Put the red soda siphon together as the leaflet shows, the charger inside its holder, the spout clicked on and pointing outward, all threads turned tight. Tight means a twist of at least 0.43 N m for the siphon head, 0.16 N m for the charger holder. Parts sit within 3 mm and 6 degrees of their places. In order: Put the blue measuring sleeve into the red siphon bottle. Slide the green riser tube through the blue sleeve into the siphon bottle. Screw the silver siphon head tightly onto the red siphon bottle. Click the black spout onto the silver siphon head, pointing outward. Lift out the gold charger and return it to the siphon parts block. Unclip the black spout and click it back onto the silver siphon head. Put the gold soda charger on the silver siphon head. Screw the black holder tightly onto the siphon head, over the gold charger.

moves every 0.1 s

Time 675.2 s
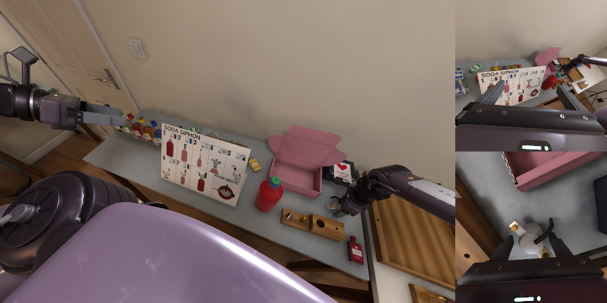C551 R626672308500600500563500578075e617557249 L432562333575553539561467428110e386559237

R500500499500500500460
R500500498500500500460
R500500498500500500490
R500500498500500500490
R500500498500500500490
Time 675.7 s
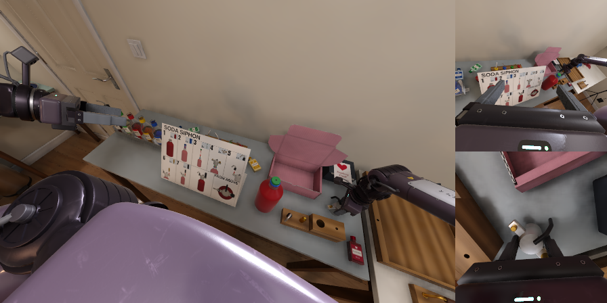C551 R626672308500600500563500578051e617557249 L432562333575553539561467428110e386559237

hold
hold
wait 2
L507489507
L515478516
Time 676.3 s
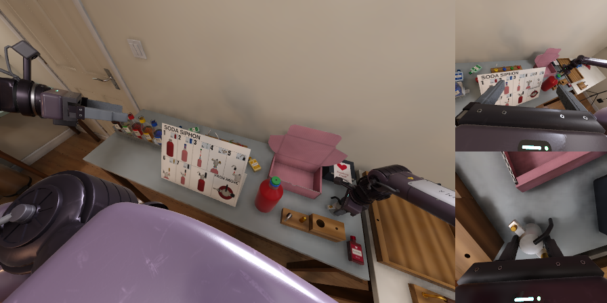C551 R626672308500600500563500578051e617557249 L435559335575553539561467428110e386558239

L523469525
L528462530e486479543
L531459532
L534459532
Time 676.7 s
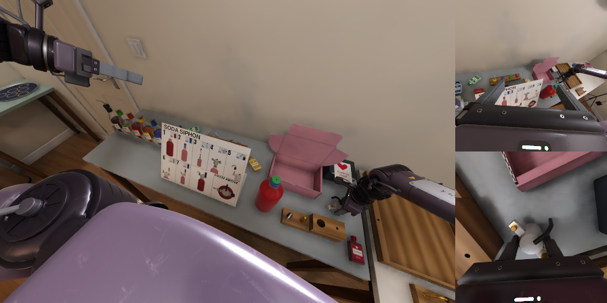C551 R626671308500600500563500578051e617556249 L447542349575553539561467428110e381550257

L536459531
L537461529e504475553
L538467522
L539474516
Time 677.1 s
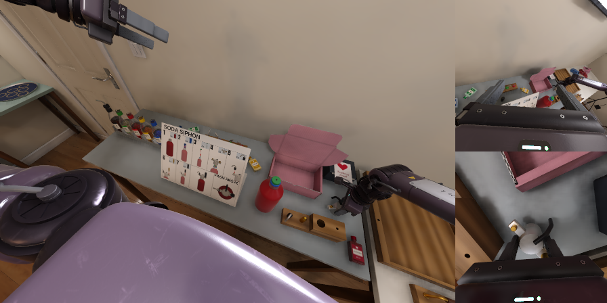C551 R626671308500600500563500578051e617556249 L463527361575553538561467428110e382540281

L542482507e516499550
L549495494e511496528
L553508482502500500500e504493507
L553518474503500500500e502498504
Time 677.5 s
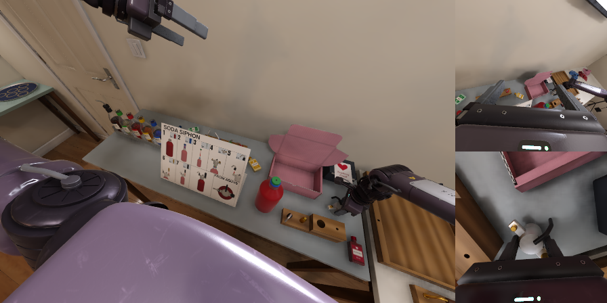C551 R626671308500600500563500578051e617556248 L484527358575553539561468428110e386538294

L551523473503500500500e510513524
R500500499 L548525478e524530548
Re498501503 L548526483502500500500e535530556
Re498500503 L551527485e538518549
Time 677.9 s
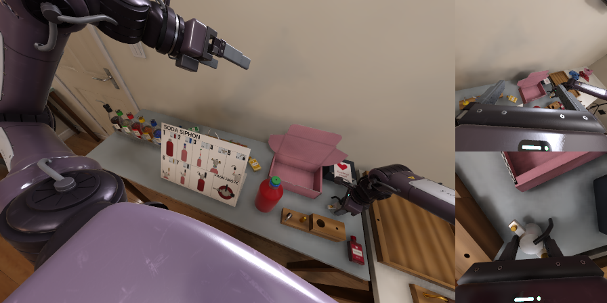C551 R626671308500600500563500578051e617556249 L503537351575552541561470427110e395547311

L554527484e538508542
L554527484501500500500e545509540
R499496498 L553528485
R497483499500499500500 L551531486501500500500
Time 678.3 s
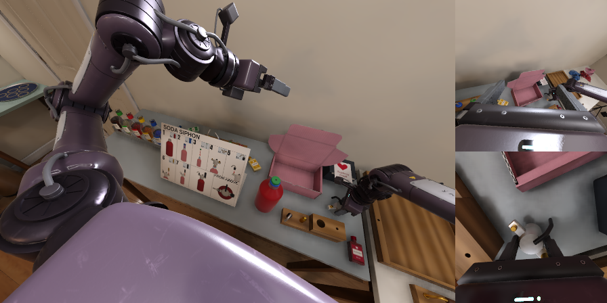C551 R626670307500600500563500578051e616555248 L529551344575552542561471427110e414551328

R492467500500497500500 L547535485502500500500
R480455500500493500500 L539541483503499500500
R470450500500490500500 L531546480504499500500
R464450500500488500500 L521550478504499501500
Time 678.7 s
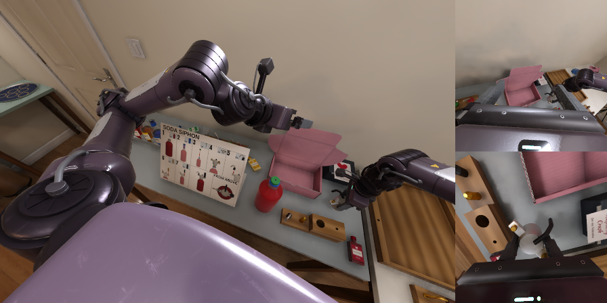C551 R616651308500600501553499585051e619544244 L546570337574550545562475426110e431559335

R460453502499486500500 L512554477504499501500
R456458504499484500500 L505556477505499501500
R456465505500483500500 L500551478505499501500e484535484
R466475504500487500500 L495537484504499500500e476525481
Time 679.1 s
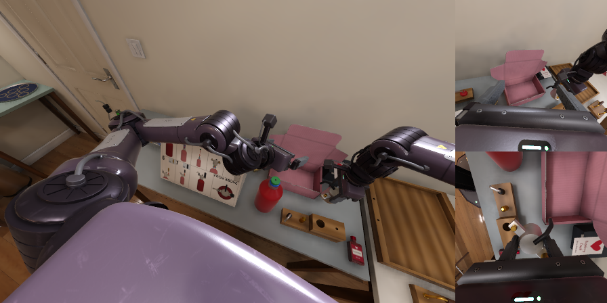C551 R599635310500600501532499595051e618535244 L549593327572549549563481425110e432574332

R476484502499491501500 L494524489503499500500
R480489502499493501500 L495519490
R481488503500493500500 L497518490502500500500
R481488503501493500500 L497518491
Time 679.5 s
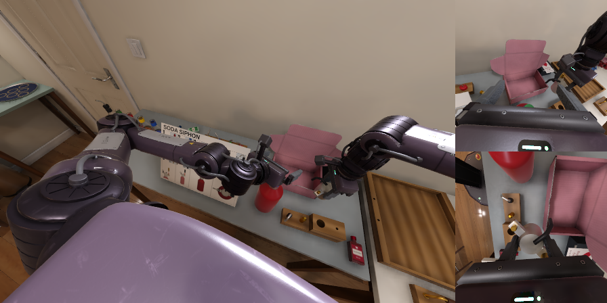C551 R590629312500600500521500598051e615531248 L547603323572548551564484425110e424574329

R481488502500494500500 L495518491502500500500
R482489502500494500500 L494518491502499500500
R481489503500494500500 L493519491502499500500
R481489503500494500500 L493520490502499500500e532497511
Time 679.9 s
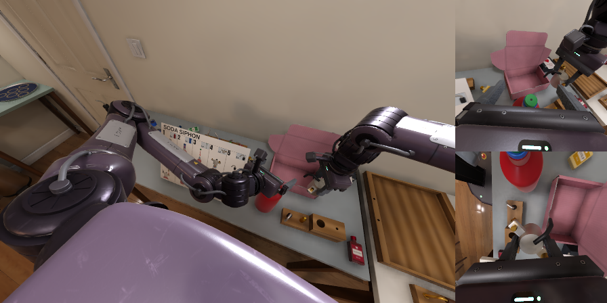C551 R582625313500600500512500599051e613529251 L545611320571547553565486425110e431567334

R482489503500494500500 L493520490503499500500e533510506
R480488504500493500500 L492522489503499501500e530522500
R474484505500491500500 L490528486504499501500e523539490
R468480505500490500500e482484514 L487533484504498501500e509552478
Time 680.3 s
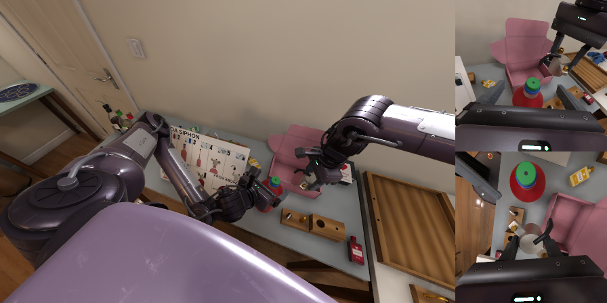C551 R572619316500600500500500600051e608526255 L541622315570545555565490425110e443576333

R466479505500490500500e479481513 L484535483505498501500e489556466
R467479505500489500500 L482539481506498501500e476553459
R470480504500489500500 L482541480506498501500e474543458
R478484503500492500500 L485537482505498501500e478530464
